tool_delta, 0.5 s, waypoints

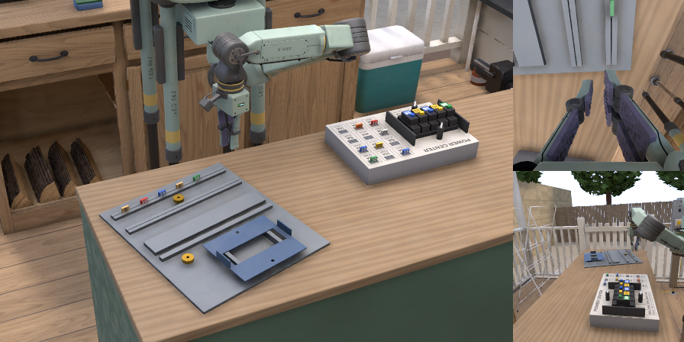R -44 1034 1648, 1 100 0, -60 0 80, 14. Base. Camera 2005, 1 56 83, 100 -2 0

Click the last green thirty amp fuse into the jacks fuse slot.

R591519538500501495500 B500500500
